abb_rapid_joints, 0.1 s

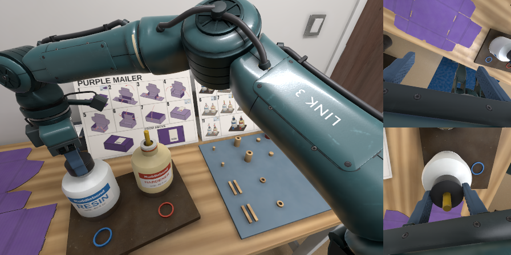R joints 115 -14 -112 61 126 -80 138, 451 130 192, -1 0 -100, -95 -32 1, 53. L joints -19 131 35 70 125 -111 15, 411 442 423, 0 0 -100, 16 -99 0, 110. Torso joints 345. Base. Head -19 36. Camera 112 -28 488, 76 -26 -59, -32 -95 0
T_ROB_R: MoveAbsJ [115.5,-13.8,-111.7,61.2,126.0,-80.2,138.0], vmax, fine, tool0;
T_ROB_R: g_MoveTo 53.2;
T_ROB_L: MoveAbsJ [-19.1,131.3,35.1,69.8,124.9,-110.6,15.3], vmax, fine, tool0;
T_ROB_L: g_MoveTo 110.0;
Set_torso [344.8];
Set_base [0.0,0.0,0.0];
Set_head [-18.8,36.5];

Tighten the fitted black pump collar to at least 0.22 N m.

T_ROB_R: MoveAbsJ [117.1,-14.7,-114.7,60.8,129.5,-78.7,156.8], vmax, fine, tool0;
T_ROB_R: g_MoveTo 68.5;
Set_head [-18.7,36.4];
